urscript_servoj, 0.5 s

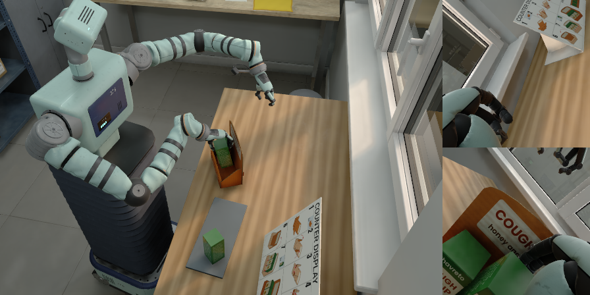R joints 59 7 -60 96 45 -88 77, 427 168 143, 14 13 -98, 79 58 19, 45, tips 14 8 105, 18 66 105, 3 66 106. L joints 44 75 -26 97 106 -72 16, 534 341 260, 9 -6 -99, -86 50 -10, 31, tips 12 -9 91, 13 -69 91, 5 -37 62. Torso joints 323. Base. Camera 849 -740 1161, -30 63 -71, 91 40 -2
servoj([1.0335, 0.1154, -1.0485, 1.6709, 0.7782, -1.5361, 1.3367]) # right
rq_move(112) # right
set_thumb([0.014, 0.008, 0.105]) # right
set_index([0.018, 0.066, 0.105]) # right
set_middle([0.003, 0.066, 0.106]) # right
servoj([0.7693, 1.3025, -0.4511, 1.6855, 1.8523, -1.2567, 0.2808]) # left
rq_move(158) # left
set_thumb([0.012, -0.009, 0.091]) # left
set_index([0.013, -0.069, 0.091]) # left
set_middle([0.005, -0.037, 0.062]) # left
set_torso([0.323])
set_base([0.000, 0.000, 0.0000])

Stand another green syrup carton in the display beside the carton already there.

servoj([0.9994, 0.1161, -1.1112, 1.6122, 0.6957, -1.4263, 1.3250]) # right
rq_move(158) # right
set_thumb([0.014, 0.019, 0.104]) # right
set_index([0.018, 0.059, 0.104]) # right
set_middle([0.004, 0.062, 0.104]) # right
servoj([0.7666, 1.3007, -0.4515, 1.6846, 1.8504, -1.2544, 0.2787]) # left
rq_move(159) # left
set_thumb([0.012, -0.009, 0.090]) # left
set_index([0.012, -0.069, 0.091]) # left
set_torso([0.324])
set_base([0.000, 0.000, -0.0001])
